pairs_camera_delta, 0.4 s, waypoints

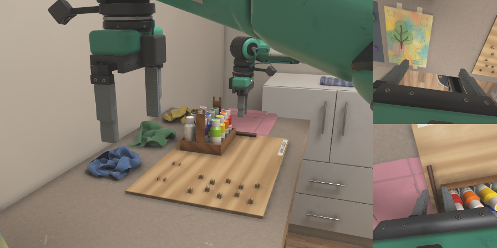R 186 -40 1210, 1 96 30, -37 28 -88, 30. L -72 -6 502, 1 95 30, 37 -28 89, 110. Base. Camera 1242, -1 -95 -30

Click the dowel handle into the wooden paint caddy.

R: position x=+3 y=+40 z=+14 rotation rx=+0.3 ry=-0.3 rz=+0.3 | L: position x=+0 y=+0 z=+0 rotation rx=+0.0 ry=+0.0 rz=+0.1 | base forward=+0 left=+0 turn_left=+0.0
